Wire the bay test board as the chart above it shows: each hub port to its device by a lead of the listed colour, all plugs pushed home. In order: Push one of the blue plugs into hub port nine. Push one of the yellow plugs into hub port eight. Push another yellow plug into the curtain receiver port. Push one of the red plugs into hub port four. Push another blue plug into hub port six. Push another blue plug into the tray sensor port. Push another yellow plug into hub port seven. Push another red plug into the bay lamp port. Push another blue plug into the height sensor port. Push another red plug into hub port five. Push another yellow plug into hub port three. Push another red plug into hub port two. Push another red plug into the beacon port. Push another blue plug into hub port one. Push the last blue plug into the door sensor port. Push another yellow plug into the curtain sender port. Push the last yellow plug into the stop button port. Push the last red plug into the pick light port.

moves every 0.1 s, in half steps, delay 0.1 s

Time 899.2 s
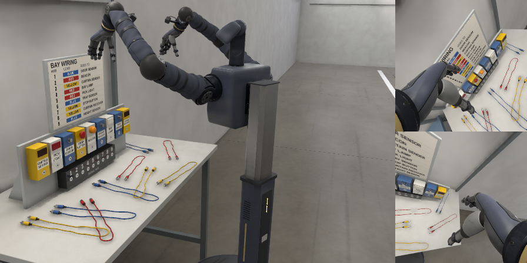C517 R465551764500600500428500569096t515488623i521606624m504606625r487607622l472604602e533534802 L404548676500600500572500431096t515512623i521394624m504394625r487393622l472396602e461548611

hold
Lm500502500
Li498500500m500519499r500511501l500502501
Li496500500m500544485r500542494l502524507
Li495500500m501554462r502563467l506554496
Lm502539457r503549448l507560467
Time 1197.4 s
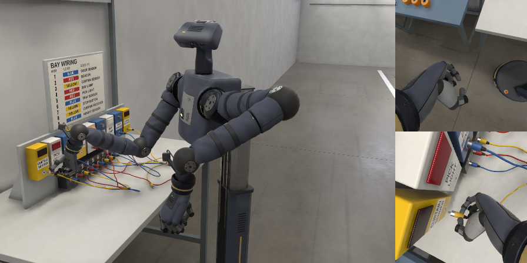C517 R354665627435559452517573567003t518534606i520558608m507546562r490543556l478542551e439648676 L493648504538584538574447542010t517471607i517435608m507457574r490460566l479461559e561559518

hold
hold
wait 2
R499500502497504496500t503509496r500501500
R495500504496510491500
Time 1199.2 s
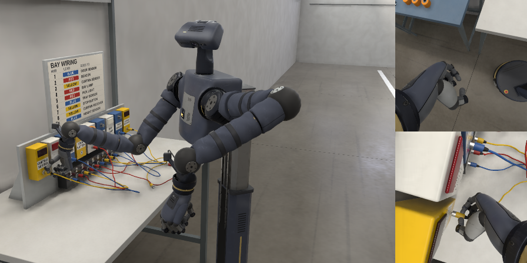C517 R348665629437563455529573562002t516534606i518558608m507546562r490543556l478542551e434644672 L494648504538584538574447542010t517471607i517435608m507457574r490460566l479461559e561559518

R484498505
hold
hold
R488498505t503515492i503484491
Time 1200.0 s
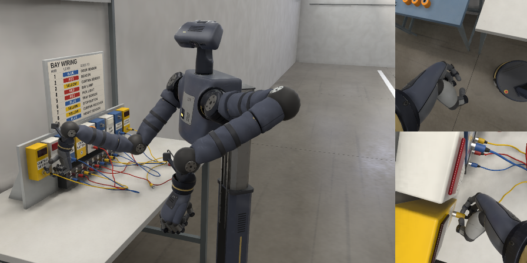C517 R348665629437563455529573562004t515534606i518560608m507546562r490543556l478542551e434644672 L493648504538584538574447542010t517471607i517435608m507457574r490460566l479461559e561559518

R508498498t500496500i499503500
R515490492t501496500i499505500m500499505r500498503l500498504
R523480492500498500500t501498500m500499506r500499503l500499503 L503500499
R533472493499492502500i500502500m500500506r500498506l501498506
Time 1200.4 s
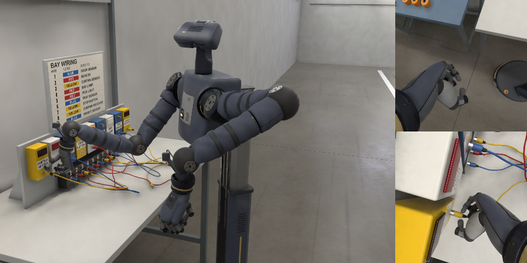C517 R351662628437563455528573562011t516528606i517565608m507544567r490542558l478540554e436645671 L493648504538584538574447542010t517471607i517435608m507457574r490460566l479461559e561559517

R545472497496484503500m499500506r500499504l501499504e517518519
R556480506494472503500t501500501m499499505l500500503e527528538
R560490515494458503500m500499504r500500502l500500502e535534553 L498498504
R564500521491448504500r500500502e532532579
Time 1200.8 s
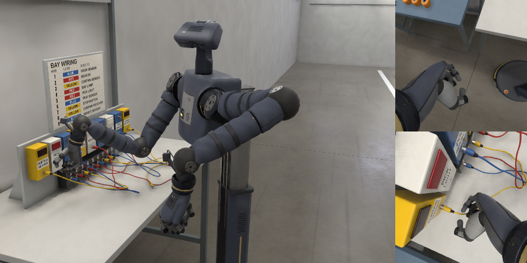C517 R363658628446560440513576564011t517528607i518566608m506544573r490541563l478539558e442650679 L493648504538584538574447542010t517471607i517435608m507457574r490460566l479461559e561559518

R564504524488442505500r500500502e518522613 L499500502
R566506525487440502500r500500502l501500501e515512620 L500500500
R566508525488440500500e522506598
R565508526489440499500e528504582
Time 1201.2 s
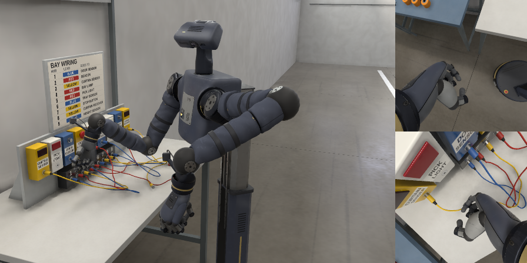C517 R379659632476553419485581557011t517528607i518566608m506544574r490541565l479539559e446654701 L493648505538584538574447542010t517471607i517435608m507457574r490460566l479461559e561559518

R566510529492438498500
R566512534496438500500
R566514538498440504500
R568516539500440504500
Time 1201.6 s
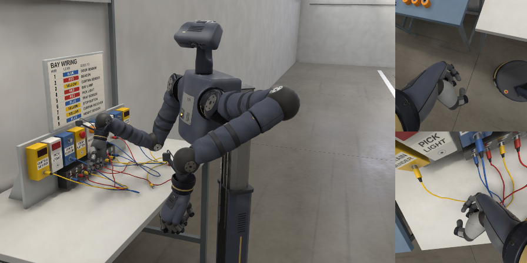C517 R395661639515550415461582542011t517528607i518566608m506544574r490541566l479539560e452653717 L493648504538584538574447542010t517471607i517435608m507457574r490460566l479461559e561559518

R568516539502438505500
R566516543503440506500
R565518547505442512500
R565522552506444519500
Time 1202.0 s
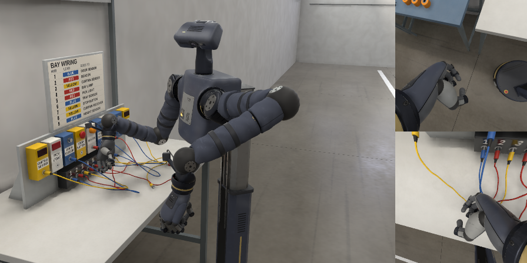C517 R411665649547554430442578522011t517528607i518566608m506544574r490541566l479539560e457649731 L493648504538584538574447542010t517471607i517435608m507457574r490460566l479461559e561559518

R563524555506446526500
R561524559503450531500
R561524560500450534500
R560526562498454538500
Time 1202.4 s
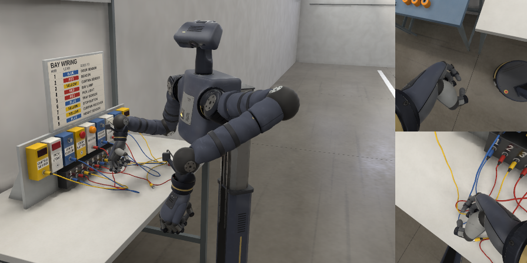C517 R423670661556566450424565500011t517528607i518566608m506544574r490541566l479539560e464643743 L493648504538584538574447542010t517471607i517435608m507457574r490460566l479461559e561559518

R560528562496458541500e602440572
R558530561492464544500e639456542
R555532562489470544500e661460517
R555534566487474545500e653434515
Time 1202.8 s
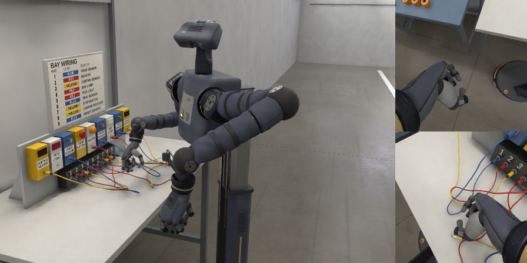C517 R436678677543582462411534470011t517528607i518566608m506544574r490541566l479539560e496630758 L493648505538584538574447542010t517471607i517435608m507457574r490460566l479461559e561559517

R553536565486474547500e623408521
R544542558487478541500e588426509
R531546544488486530500e562464491
R516540525493492517500e534492487
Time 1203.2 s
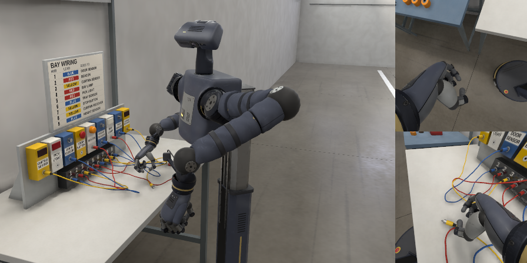C517 R445687689524588459411503454011t517528607i518566608m506544574r490541566l479539560e517615760 L493648505538584538574447542010t517471607i517435608m507457574r490460566l479461559e561559518

R508528511498496508500
R503516504
hold
hold
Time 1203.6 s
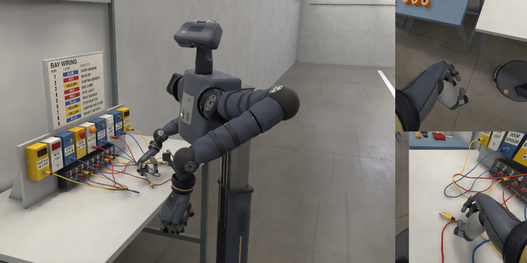C517 R446691690522588458412500453011t517528607i518566608m506544574r490541566l479539560e518615759 L493648504538584538574447542010t517471607i517435608m507457574r490460566l479461559e561559517

hold
R504506489
R510516478
R515526469500502500500
R517534464
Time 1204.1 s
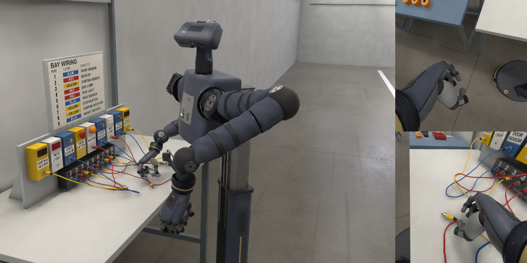C517 R447693687522588458412500453011t517528607i518566608m506544574r490541566l479539560e520619756 L493648505538584538574447542010t517471607i517435608m507457574r490460566l479461559e561559517

R515534469500502500500
R510532482
R504524493
R501516498
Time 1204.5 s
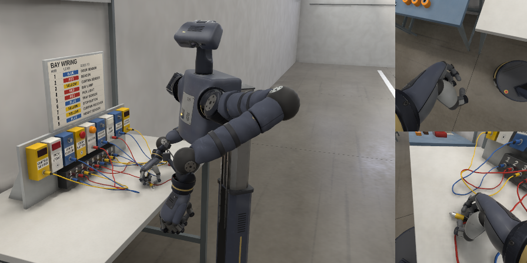C517 R450700682522588458411500454011t517528607i518566608m506544574r490541566l479539560e521624752 L493648504538584538574447542010t517471607i517435608m507457574r490460566l479461559e561559517

R500508500
Rt500501500
Rt499504500i500496500
Rt499505500i500495500
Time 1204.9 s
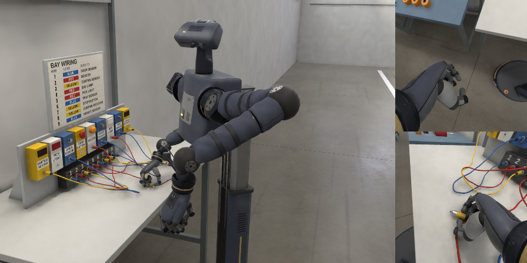C517 R450701682522588458411500454011t518528606i518566608m506544574r490541566l479539560e521624752 L493648505538584538574447542010t517471607i517435608m507457574r490460566l479461559e561559517

R500504500t499501501i500495500
Rt500499501i501495500
Rt499498500i501494499
Ri501494499
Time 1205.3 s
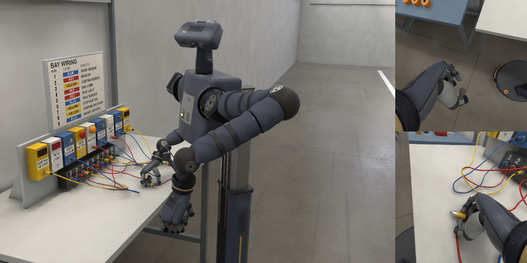C517 R450701682522588458411500454007t518530606i518560608m506544574r490541566l479539560e521624752 L493648504538584538574447542010t517471607i517435608m507457574r490460566l479461559e561559517

Rt499500500i500499499
Rt499503500i500498499m500500499l500500499
Rt500506499i501496498m500500497r500500497l500500498
Rt500507498i501494497l500500497
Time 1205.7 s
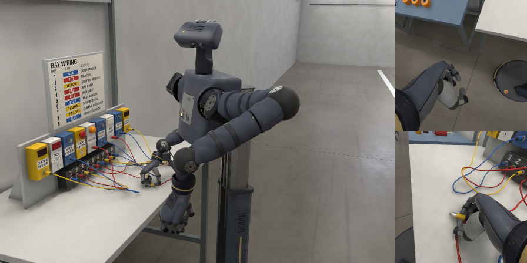C517 R450701682522588458411500454005t518530606i519557608m506544573r490541566l479539559e521624752 L493648504538584538574447542010t517471607i517435608m507457574r490460566l479461559e561559517

Rm500500497r500500497
Rt499506498i501493497m500500497r500500497l501501497
Rm500500497
Rm500500497r500500497l501501498
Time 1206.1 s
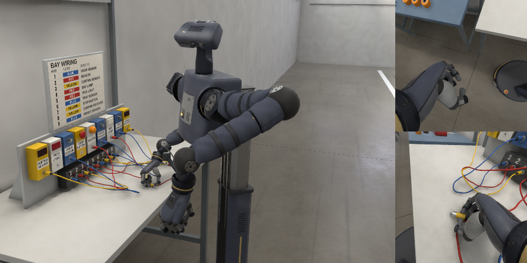C517 R450701682522588458411500454003t519533606i518557608m507544570r490541562l479539556e521624752 L493648504538584538574447542010t517471607i517435608m507457574r490460566l479461559e561559517

Ri501492496m500500497l500500498
Rt500508496i502490495m500500497r500501497l500500498
Rt500514493i503484491m500501498l500501498
R500502500t501520488i504480486m500501498l500501499
